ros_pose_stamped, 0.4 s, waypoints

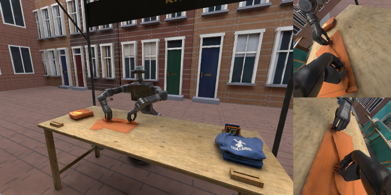R 672 -35 42, -1 -1 -100, 35 94 -1, 0, tips 17 44 122, 20 60 126, 4 58 124, -12 54 121, -28 56 109. L 613 202 36, -1 1 -100, -13 99 1, 0, tips 17 -46 121, 22 -61 125, 4 -60 124, -12 -57 121, -27 -59 109. Base. Camera 1650 849 545, -88 -42 -22, -43 90 0
right_pose: {position: {x: 0.6721, y: -0.0349, z: 0.0418}, orientation: {x: -0.176, y: -0.984, z: 0.004, w: 0.004}}
right_gripper: {position: 0.0002}
right_thumb: {thumb_x: 0.0168, thumb_y: 0.0441, thumb_z: 0.1218}
right_index: {index_x: 0.0204, index_y: 0.0600, index_z: 0.1255}
right_middle: {middle_x: 0.0045, middle_y: 0.0585, middle_z: 0.1242}
right_ring: {ring_x: -0.0122, ring_y: 0.0536, ring_z: 0.1212}
right_little: {little_x: -0.0277, little_y: 0.0560, little_z: 0.1091}
left_pose: {position: {x: 0.6127, y: 0.2022, z: 0.0361}, orientation: {x: 0.067, y: -0.998, z: -0.004, w: 0.003}}
left_gripper: {position: 0.0000}
left_thumb: {thumb_x: 0.0169, thumb_y: -0.0457, thumb_z: 0.1207}
left_index: {index_x: 0.0217, index_y: -0.0609, index_z: 0.1254}
left_middle: {middle_x: 0.0035, middle_y: -0.0604, middle_z: 0.1242}
left_ring: {ring_x: -0.0123, ring_y: -0.0565, ring_z: 0.1212}
left_little: {little_x: -0.0271, little_y: -0.0586, little_z: 0.1092}
base: {forward: 0.0000, left: 0.0000, turn_left: 0.000}

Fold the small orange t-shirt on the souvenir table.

right_pose: {position: {x: 0.6785, y: -0.0357, z: 0.0294}, orientation: {x: -0.173, y: -0.985, z: 0.003, w: 0.004}}
right_gripper: {position: 0.0000}
right_thumb: {thumb_x: 0.0177, thumb_y: 0.0580, thumb_z: 0.1157}
right_index: {index_x: 0.0200, index_y: 0.0459, index_z: 0.1204}
right_middle: {middle_x: 0.0046, middle_y: 0.0546, middle_z: 0.1224}
right_ring: {ring_x: -0.0122, ring_y: 0.0544, ring_z: 0.1212}
right_little: {little_x: -0.0275, little_y: 0.0566, little_z: 0.1091}
left_pose: {position: {x: 0.6163, y: 0.2022, z: 0.0294}, orientation: {x: 0.070, y: -0.997, z: -0.006, w: 0.000}}
left_thumb: {thumb_x: 0.0177, thumb_y: -0.0570, thumb_z: 0.1155}
left_index: {index_x: 0.0208, index_y: -0.0492, index_z: 0.1214}
left_middle: {middle_x: 0.0038, middle_y: -0.0561, middle_z: 0.1224}
left_ring: {ring_x: -0.0123, ring_y: -0.0564, ring_z: 0.1212}
left_little: {little_x: -0.0270, little_y: -0.0586, little_z: 0.1092}
base: {forward: 0.0000, left: -0.0001, turn_left: 0.000}
